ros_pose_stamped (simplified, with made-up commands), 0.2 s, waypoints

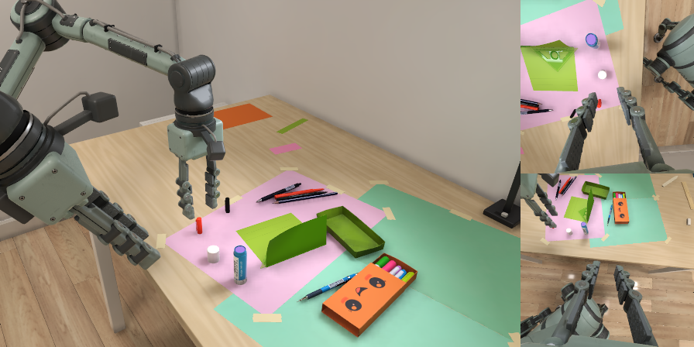R 435 96 266, 38 37 -85, 63 -77 -5, 30. L 422 383 128, -1 0 -100, -61 -79 1, 40. Camera 631 -272 589, -13 85 -51, 99 15 1
right_pose: {position: {x: 0.4354, y: 0.0963, z: 0.2663}, orientation: {x: -0.907, y: -0.318, z: -0.250, w: 0.115}}
right_gripper: {position: 0.0299}
left_pose: {position: {x: 0.4222, y: 0.3829, z: 0.1277}, orientation: {x: 0.946, y: -0.325, z: -0.003, w: 0.002}}
left_gripper: {position: 0.0398}

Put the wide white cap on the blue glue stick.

right_pose: {position: {x: 0.4416, y: 0.1013, z: 0.2543}, orientation: {x: -0.873, y: -0.369, z: -0.291, w: 0.132}}
left_pose: {position: {x: 0.4428, y: 0.3762, z: 0.0957}, orientation: {x: 0.929, y: -0.370, z: -0.001, w: -0.002}}
